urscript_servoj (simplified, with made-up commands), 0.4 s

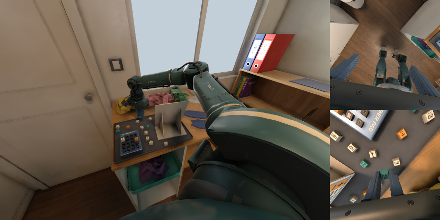R joints 100 47 -116 72 -78 74 -88, 551 -356 76, 1 -1 -100, 94 34 1, 18. L joints 138 42 -109 106 -53 95 -120, 380 170 335, 0 0 -100, 0 -100 0, 110. Torso joints 455. Base. Head -48 36. Camera 88 -65 498, 54 -60 -59, -74 -67 0
right: servoj([1.7405, 0.8233, -2.0195, 1.2599, -1.3657, 1.2961, -1.5326])
right: rq_move(214)
left: servoj([2.4031, 0.7286, -1.8981, 1.8572, -0.9244, 1.6547, -2.0881])
left: rq_move(0)
set_torso([0.455])
set_base([0.000, 0.000, 0.0000])
set_head([-0.8370, 0.6301])

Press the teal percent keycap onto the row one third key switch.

right: servoj([1.8187, 0.7680, -2.0900, 1.5524, -1.3805, 1.2399, -0.5409])
right: rq_move(220)
left: servoj([2.4039, 0.7273, -1.8974, 1.8555, -0.9236, 1.6558, -2.0883])
